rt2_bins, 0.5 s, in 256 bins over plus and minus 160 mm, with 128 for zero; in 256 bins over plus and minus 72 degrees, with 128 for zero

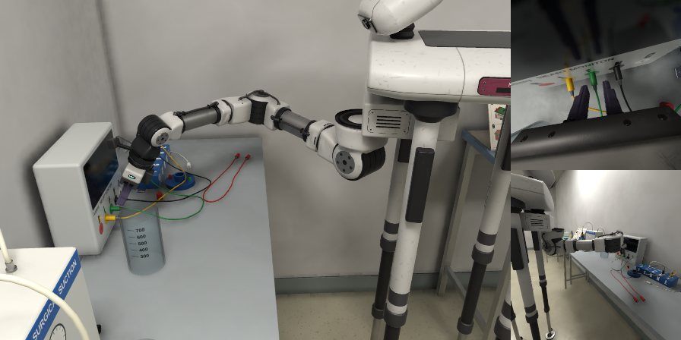R 857 135 87, 48 11 -87, 23 -97 0, 24. Base. Camera 254 1060 688, 21 -87 -45, -97 -23 -2

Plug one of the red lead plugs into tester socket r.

0 89 31 134 129 133 72 175 128 128 128
